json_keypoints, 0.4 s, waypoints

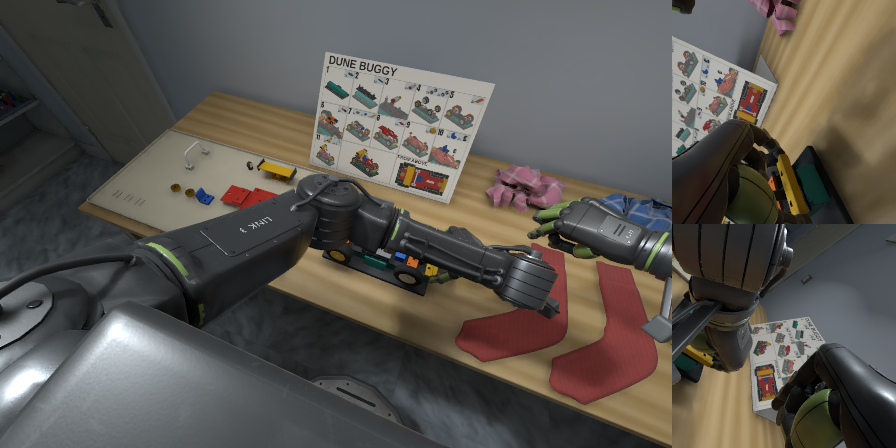R 491 -199 184, 41 33 -85, 21 87 44, 0, tips 21 44 80, 18 48 124, 6 43 75, -10 40 66, -22 39 60. L 444 -65 68, -3 51 -86, -100 -1 3, 46, tips 16 -5 125, 15 -86 125, 6 -45 63, -10 -43 56, -22 -42 51. Base. Head 22 55. Camera 90 24 623, 53 22 -82, 38 -93 0
{"right": {"points": [441.6, -238.7, 285.9, 488.5, -207.6, 179.4, 492.7, -190.2, 188.2], "thumb": [20.9, 44.3, 80.4], "index": [17.7, 47.6, 124.4], "middle": [5.7, 43.1, 74.6], "ring": [-9.8, 40.3, 66.2], "little": [-22.4, 39.0, 59.6]}, "left": {"points": [447.1, -126.0, 170.7, 411.0, -65.1, 68.5, 476.4, -64.6, 66.6], "thumb": [15.7, -4.7, 124.8], "index": [15.2, -85.8, 125.4], "middle": [6.5, -44.6, 63.1], "ring": [-10.0, -42.7, 55.5], "little": [-21.9, -41.9, 50.6]}, "base": [0.0, 0.0, 0.000], "head": [0.388, 0.955]}

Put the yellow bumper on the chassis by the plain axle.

{"right": {"points": [441.6, -238.5, 285.9, 488.5, -207.4, 179.4, 492.7, -190.0, 188.2], "thumb": [20.9, 43.7, 79.7], "index": [17.8, 46.9, 124.4], "middle": [5.9, 43.6, 74.9], "ring": [-9.8, 40.3, 66.1], "little": [-22.4, 39.0, 59.5]}, "left": {"points": [446.2, -123.5, 169.6, 417.6, -61.0, 68.2, 467.8, -61.0, 66.4], "thumb": [17.0, -26.8, 123.8], "index": [16.7, -64.7, 123.7], "middle": [6.5, -44.6, 63.4], "ring": [-10.3, -42.6, 55.6], "little": [-21.4, -41.9, 50.5]}, "base": [0.1, 0.2, 0.000]}
